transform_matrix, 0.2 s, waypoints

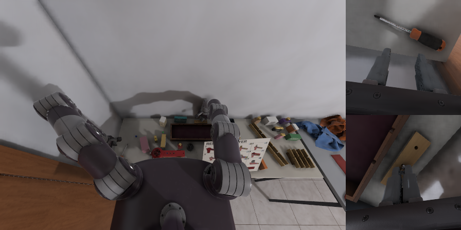R 574 -262 809, 1 -1 -100, 71 70 0, 8. L 279 417 896, 0 0 -100, -100 0 0, 44. Base. Head 0 56. Camera 15 1 1716, 56 0 -83, 0 -100 0
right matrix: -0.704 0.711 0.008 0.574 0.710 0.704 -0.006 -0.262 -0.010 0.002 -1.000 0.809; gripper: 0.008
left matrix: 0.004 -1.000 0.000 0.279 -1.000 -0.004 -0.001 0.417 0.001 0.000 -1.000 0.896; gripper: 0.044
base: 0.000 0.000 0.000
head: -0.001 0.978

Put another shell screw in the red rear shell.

right matrix: -0.704 0.711 0.006 0.573 0.711 0.704 -0.005 -0.261 -0.008 0.001 -1.000 0.849; gripper: 0.000
left matrix: 0.004 -1.000 0.001 0.279 -1.000 -0.004 -0.002 0.417 0.002 -0.001 -1.000 0.896
